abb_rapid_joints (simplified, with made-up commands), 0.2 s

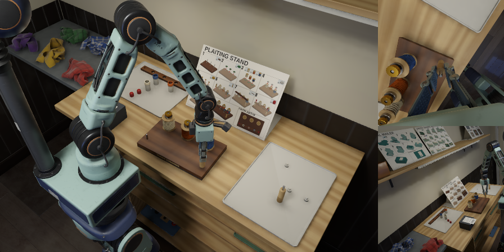R joints 19 25 -12 128 12 28 7, 350 -183 105, 0 1 -100, -75 -66 -1, 21. Torso joints 442. Base. Camera -352 -660 1103, 56 43 -71, 60 -80 -1
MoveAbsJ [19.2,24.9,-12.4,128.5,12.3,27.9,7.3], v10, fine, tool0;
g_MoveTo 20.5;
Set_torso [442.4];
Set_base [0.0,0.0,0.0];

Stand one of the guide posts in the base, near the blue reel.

MoveAbsJ [19.8,26.1,-11.8,128.6,13.0,26.4,6.7], v50, fine, tool0;
g_MoveTo 14.8;
Set_base [0.0,-0.1,0.0];
